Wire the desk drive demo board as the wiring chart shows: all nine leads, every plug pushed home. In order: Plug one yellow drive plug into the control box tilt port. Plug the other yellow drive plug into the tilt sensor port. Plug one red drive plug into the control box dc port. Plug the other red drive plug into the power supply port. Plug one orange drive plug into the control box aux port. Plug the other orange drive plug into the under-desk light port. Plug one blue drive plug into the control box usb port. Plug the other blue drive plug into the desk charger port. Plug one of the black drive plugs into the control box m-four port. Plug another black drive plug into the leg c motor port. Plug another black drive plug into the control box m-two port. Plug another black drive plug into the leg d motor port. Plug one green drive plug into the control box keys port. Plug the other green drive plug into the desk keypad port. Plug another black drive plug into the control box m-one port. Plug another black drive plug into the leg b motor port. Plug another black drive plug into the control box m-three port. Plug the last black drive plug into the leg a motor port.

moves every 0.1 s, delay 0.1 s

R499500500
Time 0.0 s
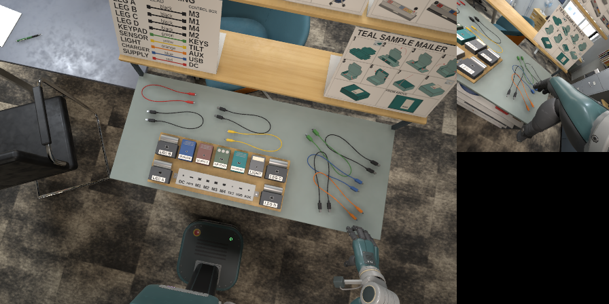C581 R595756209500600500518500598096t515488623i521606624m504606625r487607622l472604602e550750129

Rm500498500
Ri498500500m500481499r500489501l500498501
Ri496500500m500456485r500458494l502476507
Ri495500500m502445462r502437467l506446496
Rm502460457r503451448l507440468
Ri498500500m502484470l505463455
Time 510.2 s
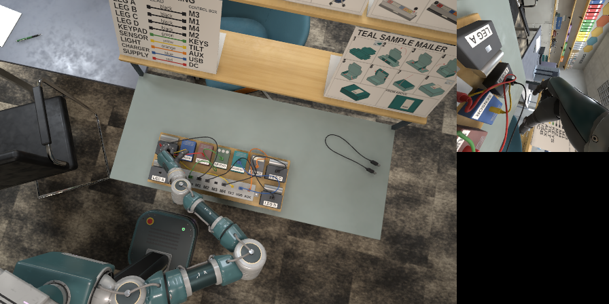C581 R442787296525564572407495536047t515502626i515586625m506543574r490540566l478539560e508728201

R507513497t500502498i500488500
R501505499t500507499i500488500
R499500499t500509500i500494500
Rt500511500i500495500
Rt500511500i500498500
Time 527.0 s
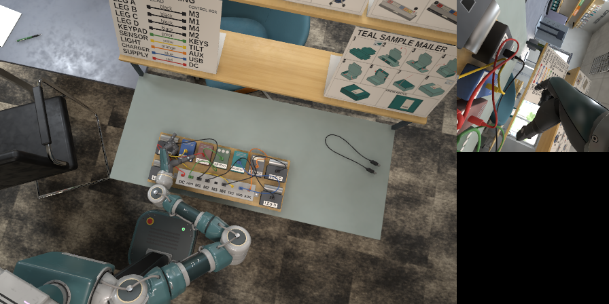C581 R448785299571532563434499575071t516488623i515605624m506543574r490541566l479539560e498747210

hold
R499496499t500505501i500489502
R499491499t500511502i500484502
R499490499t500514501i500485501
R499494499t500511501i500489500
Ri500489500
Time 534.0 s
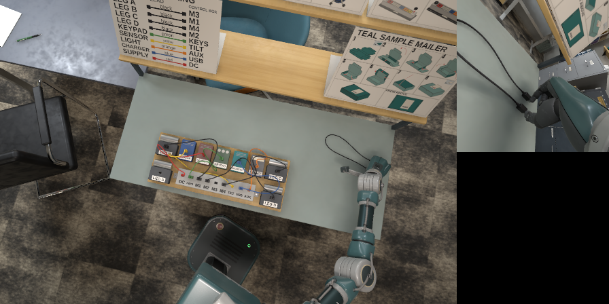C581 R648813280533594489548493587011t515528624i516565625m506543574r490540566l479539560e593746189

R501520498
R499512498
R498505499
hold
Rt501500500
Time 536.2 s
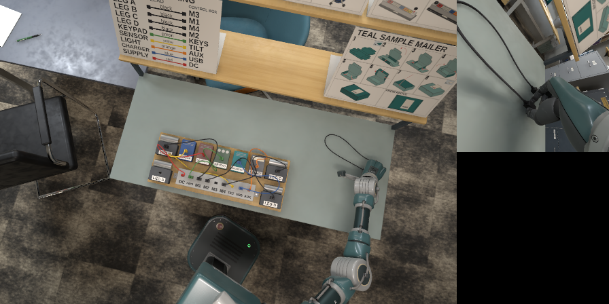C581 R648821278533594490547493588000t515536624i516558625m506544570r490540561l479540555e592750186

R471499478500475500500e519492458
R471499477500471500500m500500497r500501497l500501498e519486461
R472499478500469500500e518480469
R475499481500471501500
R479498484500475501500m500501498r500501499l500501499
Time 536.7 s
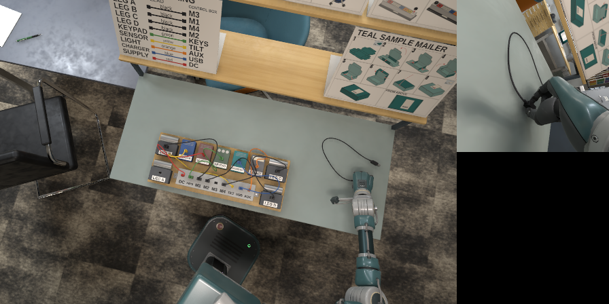C581 R633821266535593506502493600000t515536624i516558625m507544565r490541557l478541552e602745165

R482498486500477500500
R482499486500478500500
R482498486501479500500e500502487
R481498486501479501500e495514484
R480498484500476501500
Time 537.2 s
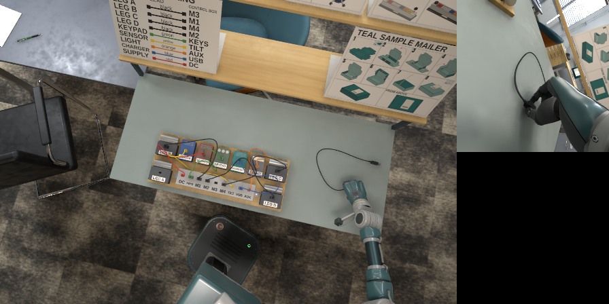C581 R623821259530594519462493592001t515536624i516558625m507545563r490542556l478542551e606738158

R477498482500472500500
R472498480500470500500
R469499479500470500500
R476499493500475500500
R488500512500481500500
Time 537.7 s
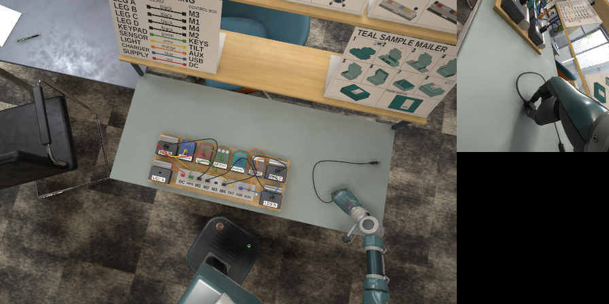C581 R610821250517594531423493563001t515536624i516558625m507545563r490542556l478542551e604743151

R500500525500489500500
R509500527500495500500
R512499523
R510499519
R506499512
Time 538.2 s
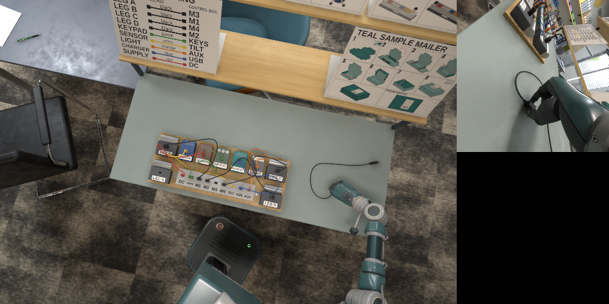C581 R611821260510594534412492548001t515536624i516558625m507545563r490542556l478542551e601747165

hold
hold
hold
hold
hold
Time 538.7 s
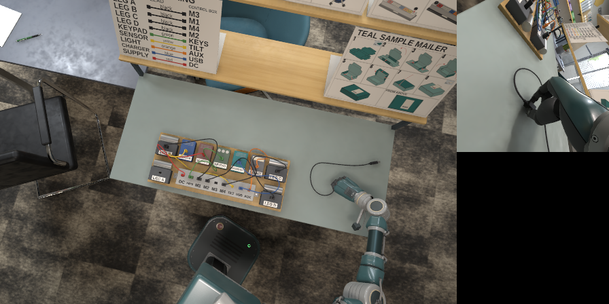C581 R613821263510594534413492548001t515536624i516558625m507545563r490542556l478542551e600747169

R499499500t500509497i501492497r500501500
R499498500499500500500t500502499i500498499r500501500
R499497500t500499500i500501500r500499500e501496503
R498496500t501499500i500501500r500499500e503494503
R499490500t501498500i500502500e503494498
R499483500t500498500i500502500
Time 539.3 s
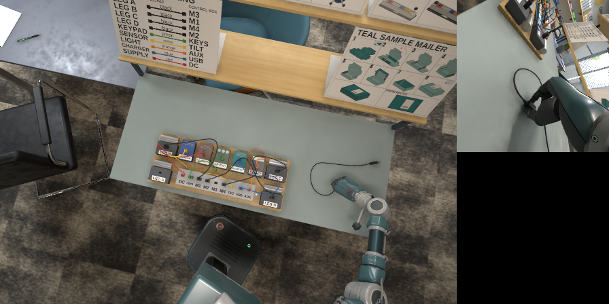C581 R613821263510594533413493548003t515534624i516560625m507545563r490542556l478542551e601746170

R499474500t500496500i500504500
R498471499t500496500i500503500m500500502r500500502l500499501
R498480499m500499505r500500504l500499503
Rt500498500i499501500m500499503r500499503l500499503
Rm500499506r500499506l501499506
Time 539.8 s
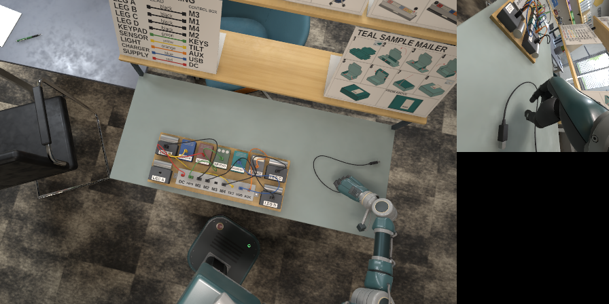C581 R613810263510594533413493548010t515530624i516564625m507544565r491542558l478541552e604741166

Rm500500504l501499504
R499496498m499501504r500500504l500500503
R502483491499499499500m499501503l500500502
R506470482497496499500r499500502
R510473471491487498500m500500502
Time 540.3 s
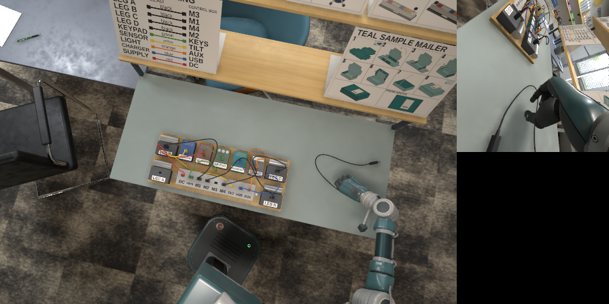C581 R613807262510594532412493548011t515529624i515565625m506544571r491541565l478540558e605740165

R512485465484478497500m500500502
R513494466480474496500e501483525
R511497468480473494500m500500501e501484529
R510498468481472491500
R509499467482473490500
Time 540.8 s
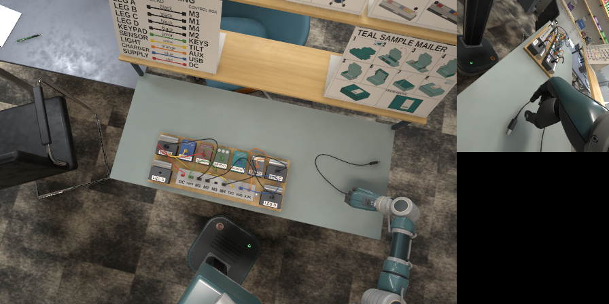C581 R619800246508599514402505519011t515529624i515565625m506544574r490541566l478540559e607731169

R510499466484476490500
R509500467487480490500
R506500479492488494500
R501500491
hold
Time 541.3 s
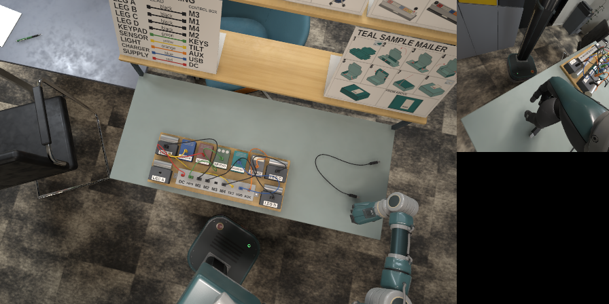C581 R626800229524597493406521474011t515529624i515565625m506544574r490541566l478540559e608727171

hold
hold
hold
B501500504
B503501517
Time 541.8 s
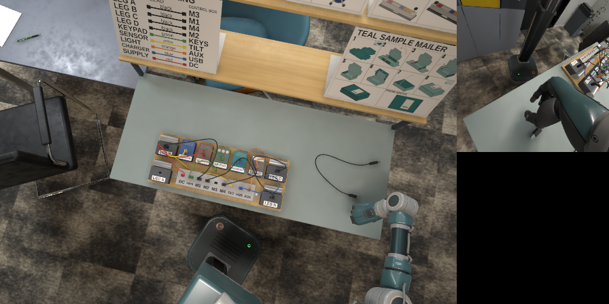C581 R626800228524597493406521473011t515529624i515565625m506544574r490541566l478540559e608727171

B506502534
B510503551
B513503562
R499499501500500499500 B514503568
R499499499 B513503568
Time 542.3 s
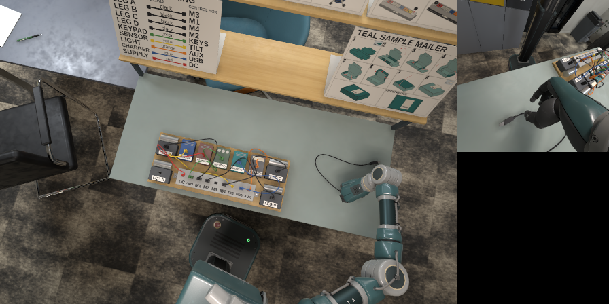C581 R615800255524597496412521458011t515529624i515565625m506544574r490541566l478540559e607727191

B512503563
B510503553
B507502538
B504501520
hold
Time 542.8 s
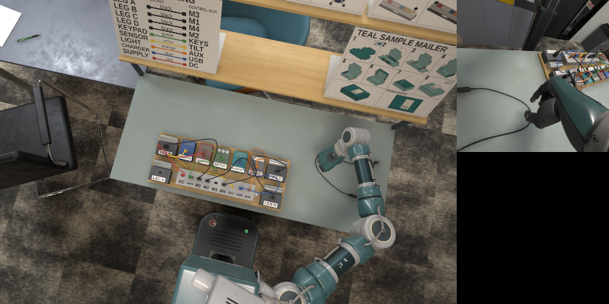C581 R596800283525597501421521442011t515529624i515565625m506544574r490541566l478540559e600727221

hold
hold
hold
hold
R510500487492493497500
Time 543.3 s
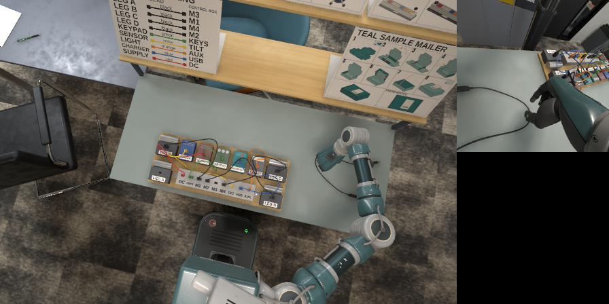C581 R597800283525597502421521442011t515529624i515565625m506544574r490541566l478540559e600727223

R521500474483485494500
R524499470478481491500
R522499472477480489500
R520500473477479486500e488500517
R521503472478479485500e490495515
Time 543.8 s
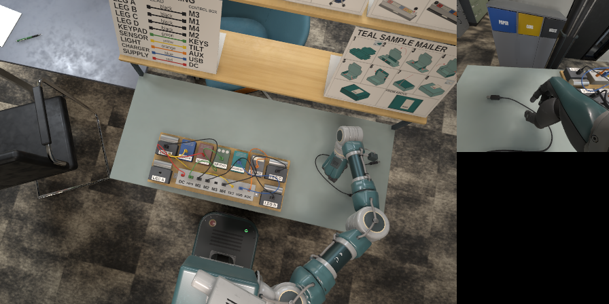C581 R606800272538591483440510421011t515529624i515565625m506544574r490541566l478540559e597727227

R524509468481481485500e495496508
R526516466485485487500e499505499
R519525474492492492500e496514499
R509530486497497497500
R501521495
